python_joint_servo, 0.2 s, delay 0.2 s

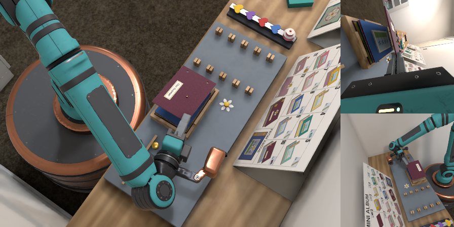R joints 45 3 118 60 110 -38, 507 -190 134, 20 96 -22, 9 20 97, 2. Base. Camera 584 -568 1140, -11 36 -93, 98 17 -5
arm.servo_j([0.787, 0.049, 2.068, 1.052, 1.921, -0.660])
arm.gripper.move(0.002)
base.move(0.000, 0.000, 0.000)

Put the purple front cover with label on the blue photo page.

arm.servo_j([0.787, 0.059, 2.081, 1.045, 1.910, -0.681])
arm.gripper.move(0.000)
